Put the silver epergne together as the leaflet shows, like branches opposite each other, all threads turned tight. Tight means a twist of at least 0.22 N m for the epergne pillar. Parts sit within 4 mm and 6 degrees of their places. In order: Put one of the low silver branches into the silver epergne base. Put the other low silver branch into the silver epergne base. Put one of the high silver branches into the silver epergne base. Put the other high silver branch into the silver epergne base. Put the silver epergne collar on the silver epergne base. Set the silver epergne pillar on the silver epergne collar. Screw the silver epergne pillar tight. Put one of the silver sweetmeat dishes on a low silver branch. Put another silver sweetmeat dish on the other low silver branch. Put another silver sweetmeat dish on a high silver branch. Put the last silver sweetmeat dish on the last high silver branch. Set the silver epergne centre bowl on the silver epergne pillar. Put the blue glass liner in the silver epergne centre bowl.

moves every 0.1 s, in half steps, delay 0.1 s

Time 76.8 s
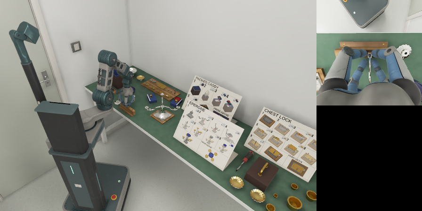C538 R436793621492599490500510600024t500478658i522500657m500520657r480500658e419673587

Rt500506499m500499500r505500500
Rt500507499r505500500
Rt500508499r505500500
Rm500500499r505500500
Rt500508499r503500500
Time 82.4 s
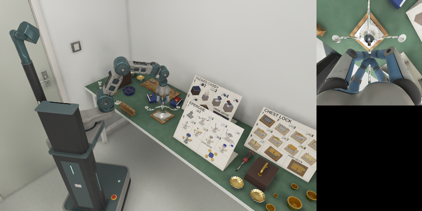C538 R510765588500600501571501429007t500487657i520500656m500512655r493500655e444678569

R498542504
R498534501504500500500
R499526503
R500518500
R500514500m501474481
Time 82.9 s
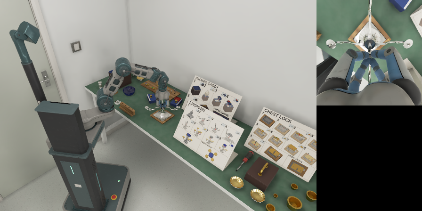C538 R510775589501600507571505430007t500487657i520500656m500512655r493500655e446679568

R500508500
hold
hold
R500508500
R499518498
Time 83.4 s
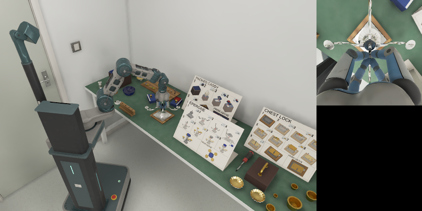C538 R510777589501600507571505430007t500487657i520500656m500512655r493500655e447680568

R500524500
R500522500
R499512498
R497508499
hold
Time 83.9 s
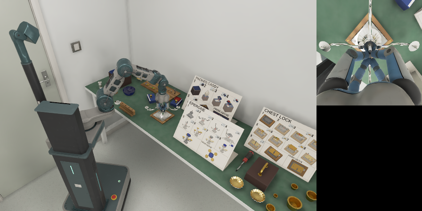C538 R510781589501600508571504430007t500487657i520500656m500512654r493500655e448681568

hold
Rt500511494i485500492m500486491r513500492
Rt500499500i499500500m500499500r499500500
Rt500498500i502500500m500502500r498500500
Rt500497500i504500500m500504500r496500500
R498506501t500489499i511500500m500512501r484500501
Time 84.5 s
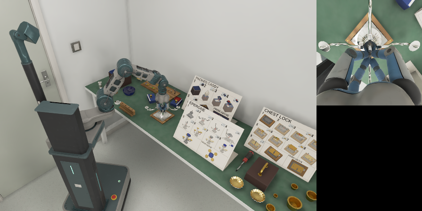C538 R510781589501600507571504430011t500484658i522500656m500513655r492500655e448681568

Rt500480499i522500501m500524502r472500502
Ri524500501m500526502r471500501
Rt500492500i522500500m500514501r486500501
Rt500496501i520500501m500501501r497500501
Ri518500502
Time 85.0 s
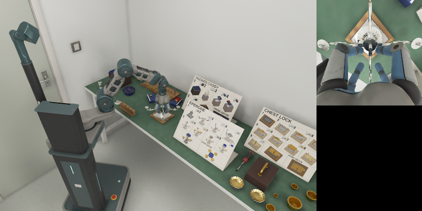C538 R510782588501600507571504429053t500466657i538500655m500538657r464500656e448681568

Rt500500501i517500503r502500501
Ri517500503
Rt500501500i517500504
Ri518500504
Ri518500504
Ri518500504
R502490511i518500504
R502470511i519500504
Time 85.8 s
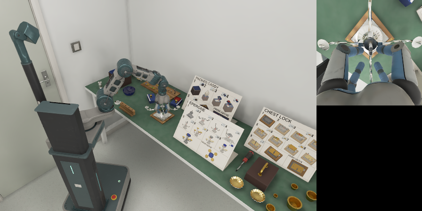C538 R510782588501600507570504429049t500466657i539500656m500534657r466500658e448681568

R500442512501496497500
R496422512502496496500
R486408508506498487500i492500499
R473400509512498474500i481500498e403452474
R458394516516498465500i479500498
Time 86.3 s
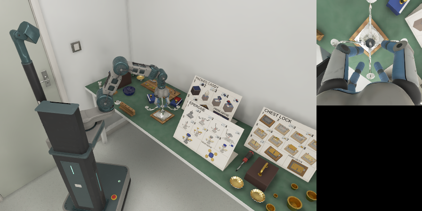C538 R509766590506599509572502430049t500466657i555500660m500534657r466500658e440676567

R453396519517500462500i486500498
R450412525515498467500
R445436528511496472500
R437462535507496480500
R425484542503496489500
